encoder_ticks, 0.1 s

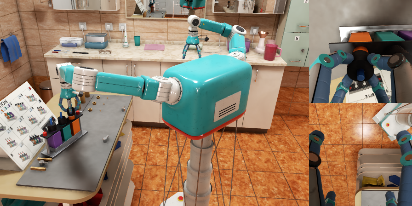R joints 86 76 -54 112 -69 105 149, 391 -299 319, 0 0 -100, 0 100 0, 126, tips 0 -73 123, 72 0 123, 0 72 123, -72 0 123. L joints 89 88 -97 85 -73 78 168, 457 522 181, 0 1 -100, -91 41 0, 33, tips 0 23 123, 23 0 122, 0 -24 123, -23 0 123. Torso joints 494. Base. Camera -766 980 868, 68 -57 -47, -64 -77 0
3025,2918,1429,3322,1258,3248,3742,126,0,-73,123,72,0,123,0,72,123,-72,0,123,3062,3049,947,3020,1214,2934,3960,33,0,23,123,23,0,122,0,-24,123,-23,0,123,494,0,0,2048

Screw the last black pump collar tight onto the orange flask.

3025,2917,1429,3322,1258,3248,3743,126,0,-73,123,72,0,123,0,72,123,-72,0,123,3055,3048,945,3021,1212,2926,3959,18,0,7,116,4,0,113,0,-2,112,-1,0,113,494,0,0,2048
